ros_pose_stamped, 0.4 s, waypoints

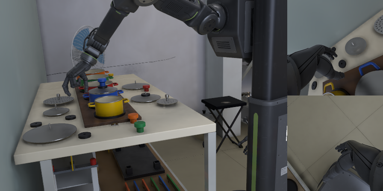R 276 -276 442, 27 72 -64, 10 -68 -73, 81, tips 13 -10 103, 18 89 104, 3 90 105, -11 90 102, -24 88 86. L 263 666 946, 0 -1 -100, -10 -100 1, 53, tips 13 -6 105, 20 -72 106, 5 -72 105, -8 -34 54, -18 -33 49. Base. Camera -790 994 1177, 84 -49 -24, -52 -85 -6
right_pose: {position: {x: 0.2756, y: -0.2759, z: 0.4416}, orientation: {x: -0.904, y: 0.010, z: -0.144, w: 0.402}}
right_gripper: {position: 0.0806}
right_thumb: {thumb_x: 0.0125, thumb_y: -0.0104, thumb_z: 0.1033}
right_index: {index_x: 0.0177, index_y: 0.0890, index_z: 0.1043}
right_middle: {middle_x: 0.0033, middle_y: 0.0897, middle_z: 0.1053}
right_ring: {ring_x: -0.0105, ring_y: 0.0899, ring_z: 0.1022}
right_little: {little_x: -0.0237, little_y: 0.0879, little_z: 0.0857}
left_pose: {position: {x: 0.2634, y: 0.6659, z: 0.9462}, orientation: {x: 0.999, y: -0.048, z: 0.000, w: 0.005}}
left_gripper: {position: 0.0528}
left_thumb: {thumb_x: 0.0131, thumb_y: -0.0065, thumb_z: 0.1048}
left_index: {index_x: 0.0204, index_y: -0.0718, index_z: 0.1058}
left_middle: {middle_x: 0.0049, middle_y: -0.0718, middle_z: 0.1053}
left_ring: {ring_x: -0.0082, ring_y: -0.0336, ring_z: 0.0545}
left_little: {little_x: -0.0179, little_y: -0.0327, little_z: 0.0488}
base: {forward: 0.0000, left: 0.0000, turn_left: 0.000}

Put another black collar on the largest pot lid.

right_pose: {position: {x: 0.2757, y: -0.2759, z: 0.4417}, orientation: {x: -0.904, y: 0.010, z: -0.143, w: 0.402}}
right_index: {index_x: 0.0178, index_y: 0.0890, index_z: 0.1043}
right_ring: {ring_x: -0.0106, ring_y: 0.0899, ring_z: 0.1022}
left_pose: {position: {x: 0.2521, y: 0.7061, z: 0.8906}, orientation: {x: 0.999, y: 0.044, z: -0.001, w: 0.001}}
left_gripper: {position: 0.0532}
left_thumb: {thumb_x: 0.0137, thumb_y: -0.0067, thumb_z: 0.1046}
left_index: {index_x: 0.0204, index_y: -0.0720, index_z: 0.1058}
left_middle: {middle_x: 0.0046, middle_y: -0.0719, middle_z: 0.1050}
left_ring: {ring_x: -0.0082, ring_y: -0.0336, ring_z: 0.0559}
left_little: {little_x: -0.0177, little_y: -0.0327, little_z: 0.0500}
base: {forward: 0.0001, left: 0.0000, turn_left: 0.000}
